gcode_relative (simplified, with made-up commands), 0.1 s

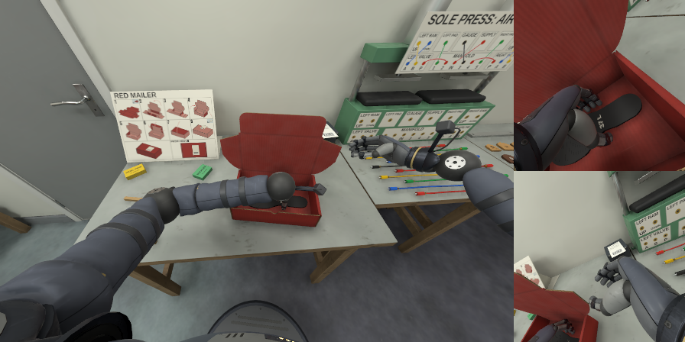R 595 -265 193, 14 90 -42, 99 -16 -3, 32, tips 15 24 124, 21 70 126, 4 70 126, -13 71 122, -27 73 109. L 509 -56 18, 0 -7 -100, -100 3 -1, 61, tips 15 -10 124, 21 -83 125, 4 -88 125, -13 -84 122, -27 -86 110. Base. Head 6 46. Camera 129 8 545, 69 7 -72, 10 -99 0

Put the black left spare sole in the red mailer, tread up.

T1 G91 G1 X0.0 Y0.0 Z0.0 A0.0 B0.0 C0.0 S31.5
T2 G91 G1 X-0.2 Y-0.2 Z2.8 A0.0 B0.0 C0.0 S63.1
T2 M100 (middle) 1.0 1.4 0.3
